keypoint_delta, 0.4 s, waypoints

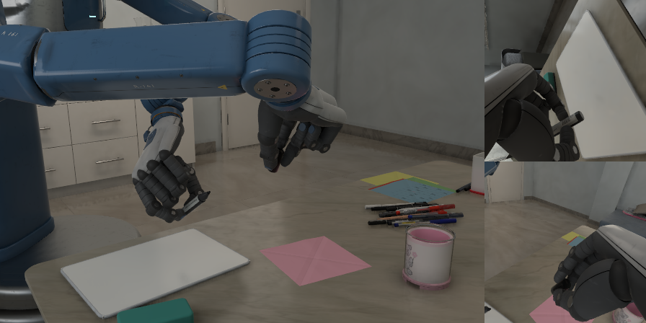R 53 200 771, -20 87 45, 62 -25 74, 7, tips 22 56 175, 34 84 177, 9 82 177, -14 61 80, -31 59 73. L -109 336 860, 57 78 -26, 53 -11 84, 1, tips 25 -50 154, 27 -81 156, 9 -64 89, -14 -61 79, -31 -59 72. Camera 898, -1 26 97, 100 2 0

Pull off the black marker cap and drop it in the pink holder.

R637513510559522449556528435t502528488i498485495m499485493r500500499l501499500 L497490468416549552422544539t503481491i503520489m500500500r500500499l501500500
